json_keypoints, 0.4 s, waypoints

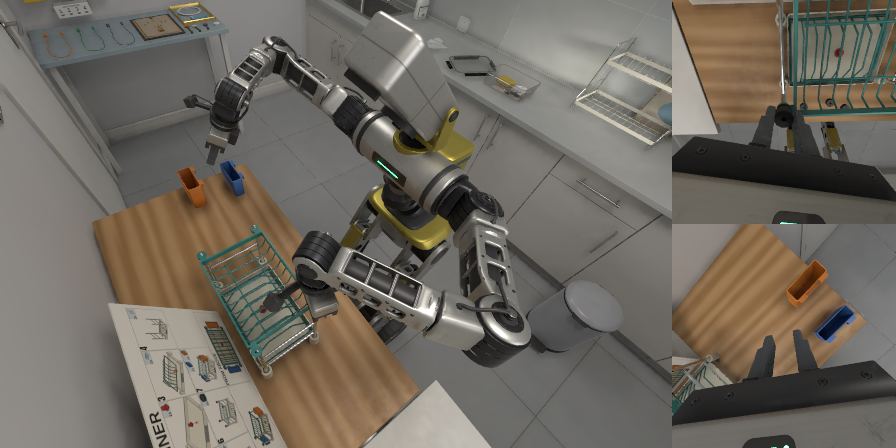R 426 -365 252, 35 -24 -91, -58 -82 0, 26. L 437 154 226, 0 0 -100, -27 -96 0, 25. Base. Camera 590 359 852, -41 -45 -79, -80 60 7
{"right": {"points": [384.5, -336.0, 360.9, 439.4, -346.2, 252.2, 412.7, -384.1, 252.1]}, "left": {"points": [437.6, 154.3, 345.7, 431.6, 132.9, 225.7, 443.4, 175.9, 225.7]}, "base": [0.0, 0.0, 0.000]}

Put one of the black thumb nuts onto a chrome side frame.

{"right": {"points": [384.7, -335.9, 360.7, 439.6, -346.1, 252.0, 412.9, -384.0, 251.9]}, "left": {"points": [437.8, 154.2, 336.8, 435.4, 144.7, 216.7, 440.7, 164.1, 216.8]}}
